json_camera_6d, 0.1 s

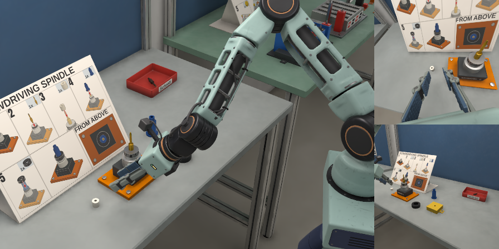R -168 139 1293, -69 44 57, 30 -55 78, 40. Camera 977, 3 -81 -59
{"arm": {"position": [-0.168, 0.139, 1.293], "rotation": [-0.659, -0.710, -0.247, 0.300, -0.550, 0.780], "gripper": 0.040}}

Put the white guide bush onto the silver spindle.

{"arm": {"position": [-0.193, 0.166, 1.300], "rotation": [-0.657, -0.702, -0.276, 0.262, -0.556, 0.789], "gripper": 0.040}}
